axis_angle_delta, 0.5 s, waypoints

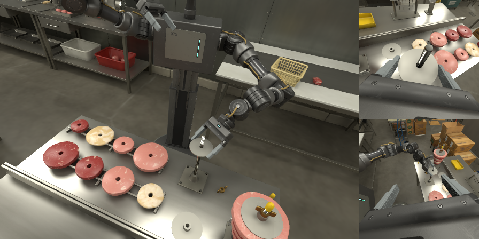R 397 -47 590, 35 74 -57, 94 -29 20, 110. L 661 181 237, 52 -56 -64, -73 -68 0, 95. Base. Camera 1206 141 841, -75 -8 -66, -19 98 9

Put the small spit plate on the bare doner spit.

right position: 0.1 -0.1 0.0
left position: 0.1 -0.1 -12.1; rotation: -0.02 -0.52 0.85 0.1; gripper: 8.5
base: 0.0 0.0 0.0
